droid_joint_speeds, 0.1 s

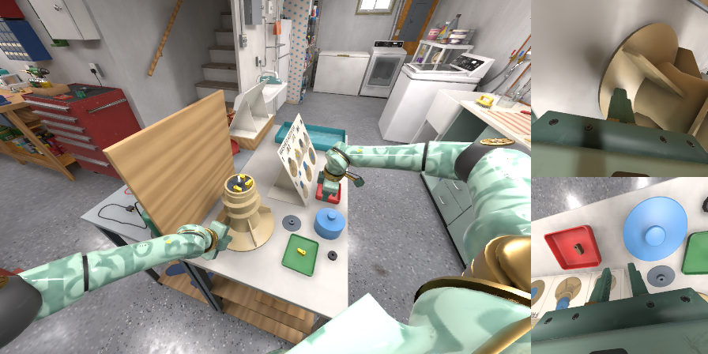R joints 82 71 -101 94 -126 75 -39, 450 -466 941, 13 -10 -99, -70 69 -16, 30. L joints 73 9 -112 76 59 -33 134, 492 -69 851, 32 -49 -81, 45 -67 59, 0. Torso joints 408. Base. Head -26 41. Camera 118 -38 1454, 68 -34 -65, -44 -90 0

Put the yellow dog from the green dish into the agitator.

[-0.08, -0.01, 0.03, 0.77, -0.29, 0.34, 1.03, 0.73, 0.00, 0.00, 0.00, 0.00, 0.00, 0.01, -0.01, 0.99, 0.000, 0.000, 0.000, 0.00, 0.00, 0.00]
